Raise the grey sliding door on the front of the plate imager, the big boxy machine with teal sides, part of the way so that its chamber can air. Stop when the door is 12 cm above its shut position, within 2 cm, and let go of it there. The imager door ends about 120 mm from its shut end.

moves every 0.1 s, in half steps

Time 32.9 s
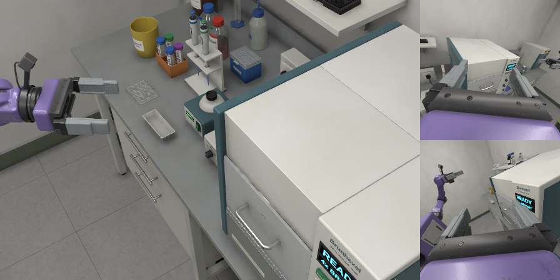C547 R525680311477507597596517522094e469705220 L447658416600507498498500400094e325700440

L500500500500500500494
L504506498503500503500
L511516493506502505487
L523536488515504510500
L540558481524506515493
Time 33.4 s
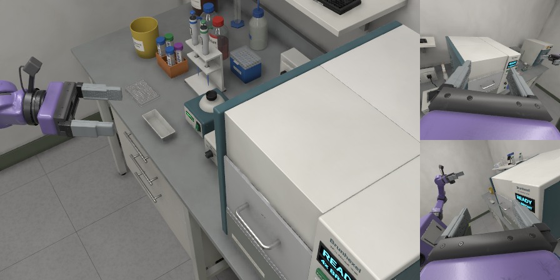C547 R525680311477507597596517522094e469705220 L449661415599511497496505400074e326699440

L552576476532508521500
L557586472536508525494
L560588472538510527500
L560590472539510525493
L559590474539510525500
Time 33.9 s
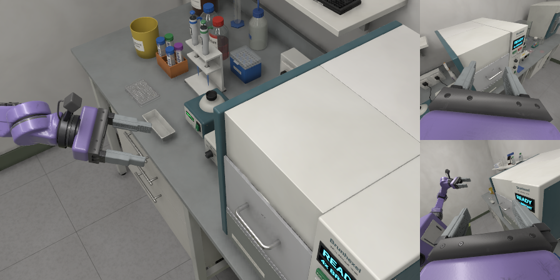C547 R525680311477507597596517522094e469705220 L462680409596529496487531406061e334692441

L559590474536508525493
L559588476536508525500
L559588476538508527494
L561588478539510525500
L561588478539510525493
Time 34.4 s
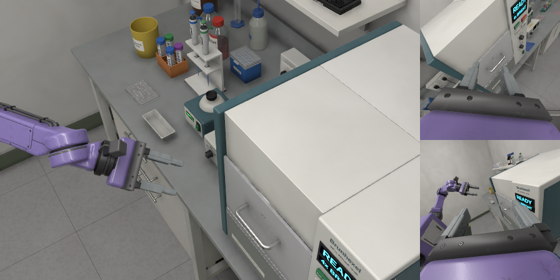C547 R525680311477507597596517522094e469705220 L475699404588547501473553420041e348682438

L561588480538510524500
L559588482538508527493
L558588484538508527500
L558586486538508527494
L561586489538510524500
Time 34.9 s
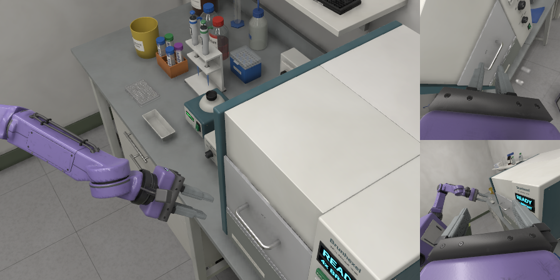C547 R525680311477507597596517522094e469705220 L488718400578561511456566439028e368674431

L562586492538510524500
L559580498536510522500
L556572502533508523500
L545556506527506518500
L530538507518504513500
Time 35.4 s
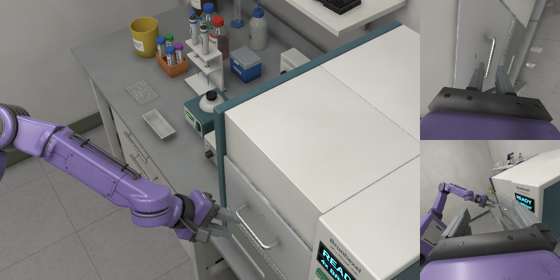C547 R526680311477507597596517522094e469705220 L500735400569569523442571460028e387673421

L516520506510502506500
hold
hold
hold
L500500500
hold
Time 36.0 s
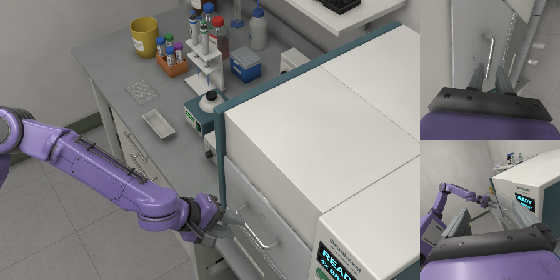C547 R525680311477507597596517522094e469705220 L501736400568569524440571463028e390674419

L510508503
L525522508
L537536512
L544544516498500499492
L542540515
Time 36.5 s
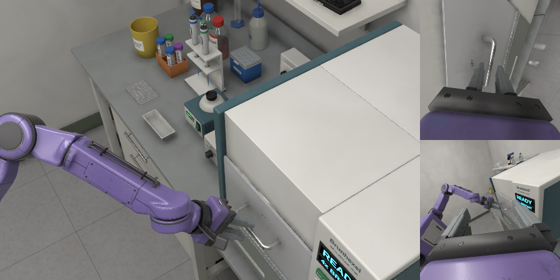C547 R525680311477507597596517522094e469705220 L508742402568570524441571462028e395677418

L534532513
L520520507
hold
hold
L499500502500500500480
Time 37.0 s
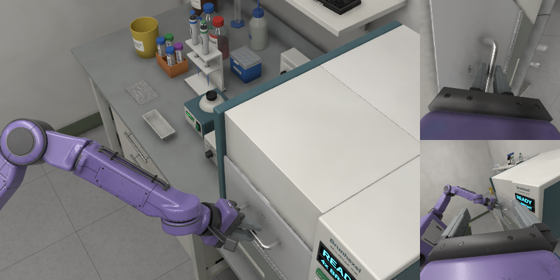C547 R525680311477507597596517522094e469705220 L511746403568569524441571462012e399681418

hold
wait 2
L500488500
L500472500
L500442500
L500418500
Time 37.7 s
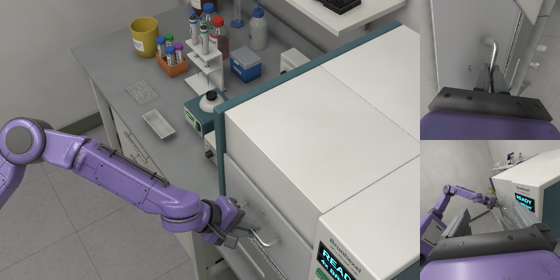C547 R526680311477507597596517522094e469705220 L511742403568570524441571461012e398680417

L500400500
L500396500
L500398500
L500408500
L500426500
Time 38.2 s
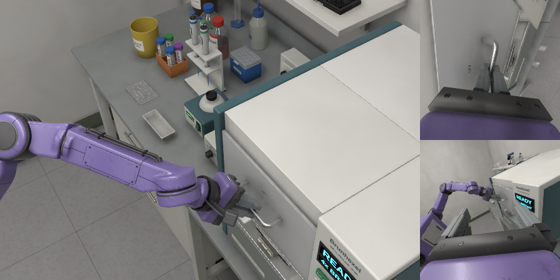C547 R526680311477507597596517522094e469705220 L511722403567570524440570461012e395674415

L500448500
L500470500
hold
L498494499
hold
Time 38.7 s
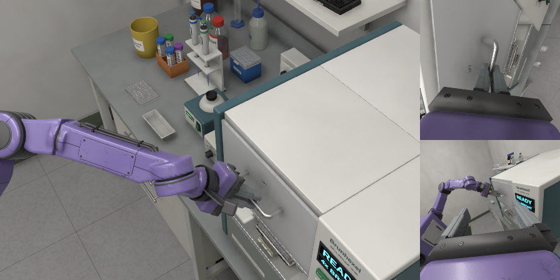C547 R525680311477507597596517522094e469705220 L511716403568570524441571461012e394673414

L498496499503502500500
hold
hold
L498498499503504500500
hold
L500500500500502500516
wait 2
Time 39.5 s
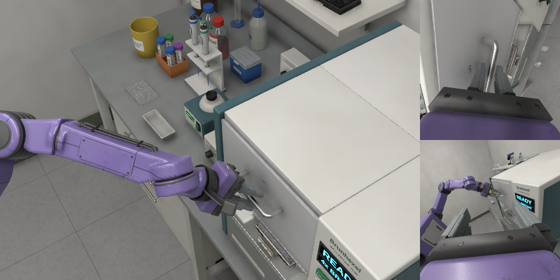C547 R525680311477507597596517522094e469705220 L511715403568569524441571462028e394673414

hold
L496498499
L488490495
L471476488
L451460480
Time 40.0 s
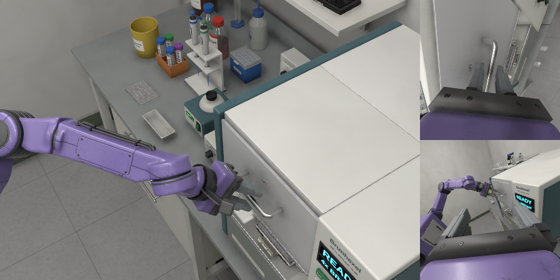C547 R526681311477507597596517522094e469705220 L510714403568569524441571462028e392672415

L434452470500500500522
L423452464
L420462459502500501540
L419474453502500501522
L429486456502500501525
